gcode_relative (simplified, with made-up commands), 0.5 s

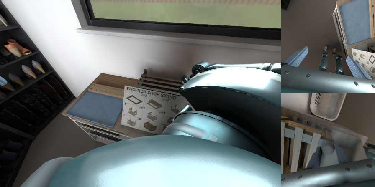R 191 -543 208, 0 0 -100, -90 44 0, 37. L 527 169 495, 0 0 -100, 0 -100 0, 110. Base. Head -42 47. Camera 88 -53 672, 51 -46 -73, -67 -74 0

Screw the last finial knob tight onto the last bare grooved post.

T1 G91 G1 X-0.9 Y0.5 Z-0.1 A0.1 B0.0 C63.8 S37.1
